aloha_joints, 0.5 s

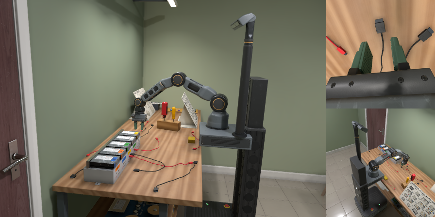R joints 8 57 73 13 54 -104, 617 -49 84, -1 18 -98, 100 -4 -2, 37. Torso joints 548. Base. Camera 216 1671 598, 13 -97 -20, -99 -14 3
[0.147, 0.989, 1.267, 0.221, 0.934, -1.814, 0.39, 0.548, 0.000, 0.000, 0.000]

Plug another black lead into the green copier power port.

[0.148, 1.055, 1.249, 0.231, 0.877, -1.842, 0.39, 0.548, 0.000, 0.000, 0.000]
